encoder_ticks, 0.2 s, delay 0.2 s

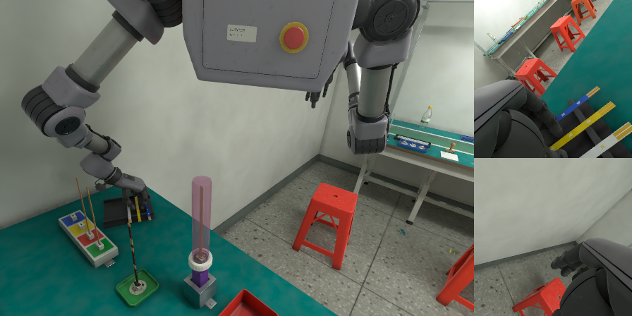R joints 18 16 125 -164 104 -170, 479 -200 415, 0 0 -100, 100 0 0, 96, tips 15 -12 123, 26 105 124, 5 106 125, -16 106 122, -40 102 103. L joints -31 39 82 94 -48 -101, 170 411 24, 3 -5 -100, -49 87 -5, 15, tips 15 -32 124, 22 -62 125, 5 -62 126, -11 -40 66, -27 -38 60. Torso joints 680. Base. Camera -568 -18 643, 89 8 -44, 13 -99 8
2248,2235,3468,184,3231,110,96,15,-12,123,26,105,124,5,106,125,-16,106,122,-40,102,103,1698,2488,2983,3119,1498,901,15,15,-32,124,22,-62,125,5,-62,126,-11,-40,66,-27,-38,60,680,0,0,2048

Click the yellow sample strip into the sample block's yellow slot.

2248,2235,3468,184,3232,110,96,15,-12,123,26,105,124,5,106,125,-16,106,122,-40,102,103,1698,2488,2983,3120,1498,901,5,15,-37,124,22,-57,125,5,-55,125,-11,-40,66,-27,-38,59,680,0,0,2048
